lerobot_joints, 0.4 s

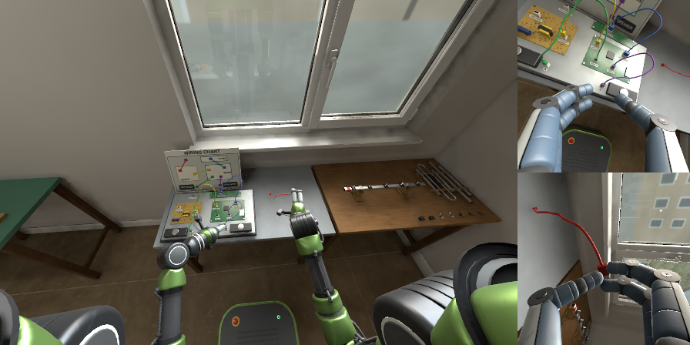R joints -12 -15 129 -16 -78 15, 547 -203 1028, 97 -14 -19, 20 7 98, 0, tips 0 -9 129, 12 12 131, -12 2 128. L joints 5 -26 133 50 -66 85, 442 160 954, 62 -5 -79, 22 -95 23, 31, tips 0 25 145, 12 -23 147, -12 -24 146. Torso joints 664. Base. Camera 110 -6 1668, 67 -5 -74, -7 -100 0
{"right_j1.pos": -11.6, "right_j2.pos": -14.9, "right_j3.pos": 129.0, "right_j4.pos": -16.2, "right_j5.pos": -77.9, "right_j6.pos": 15.0, "right_grip.pos": 0, "right_thumb_x.pos": 0.0, "right_thumb_y.pos": -9.5, "right_thumb_z.pos": 128.7, "right_index_x.pos": 11.5, "right_index_y.pos": 12.1, "right_index_z.pos": 131.2, "right_middle_x.pos": -11.5, "right_middle_y.pos": 2.0, "right_middle_z.pos": 127.6, "left_j1.pos": 4.8, "left_j2.pos": -26.1, "left_j3.pos": 132.6, "left_j4.pos": 49.7, "left_j5.pos": -65.9, "left_j6.pos": 85.1, "left_grip.pos": 25, "left_thumb_x.pos": 0.0, "left_thumb_y.pos": 25.0, "left_thumb_z.pos": 145.2, "left_index_x.pos": 11.5, "left_index_y.pos": -23.5, "left_index_z.pos": 146.6, "left_middle_x.pos": -11.5, "left_middle_y.pos": -23.6, "left_middle_z.pos": 146.3, "t1.pos": 663.6, "forward.pos": 0.0, "left.pos": 0.0, "turn_left.pos": 0.0}

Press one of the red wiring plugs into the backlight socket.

{"right_j1.pos": -11.5, "right_j2.pos": -17.1, "right_j3.pos": 129.6, "right_j4.pos": -19.5, "right_j5.pos": -65.4, "right_j6.pos": 5.5, "right_grip.pos": 0, "right_thumb_x.pos": 0.0, "right_thumb_y.pos": -3.5, "right_thumb_z.pos": 125.7, "right_index_x.pos": 11.5, "right_index_y.pos": 2.1, "right_index_z.pos": 125.2, "right_middle_x.pos": -11.5, "right_middle_y.pos": 1.6, "right_middle_z.pos": 127.3, "left_j1.pos": 2.0, "left_j2.pos": -25.5, "left_j3.pos": 132.7, "left_j4.pos": 48.3, "left_j5.pos": -64.4, "left_j6.pos": 86.8, "left_grip.pos": 25, "left_thumb_x.pos": 0.0, "left_thumb_y.pos": 25.1, "left_thumb_z.pos": 145.1, "left_index_x.pos": 11.5, "left_index_y.pos": -24.0, "left_index_z.pos": 146.6, "left_middle_x.pos": -11.5, "left_middle_y.pos": -23.7, "left_middle_z.pos": 146.2, "t1.pos": 663.6, "forward.pos": 0.0, "left.pos": -0.2, "turn_left.pos": 0.0}
